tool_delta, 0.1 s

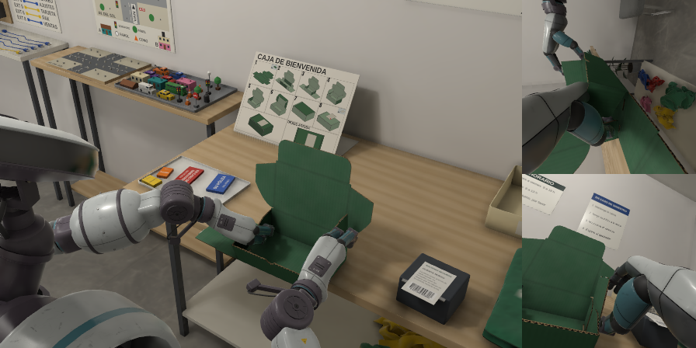R 156 793 932, 34 60 73, 50 -77 39, 64, tips 20 15 153, 29 99 155, 6 100 155. L -14 865 1118, 50 56 66, -80 1 61, 0, tips 20 -50 152, 29 -68 154, 5 -67 153. Base. Camera 898, -1 52 85, 100 1 0

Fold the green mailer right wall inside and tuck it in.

R500490499494504501487t501510500i500495500m500495500 L504501506500500500500t510477491i500514494m501507497 B500500500
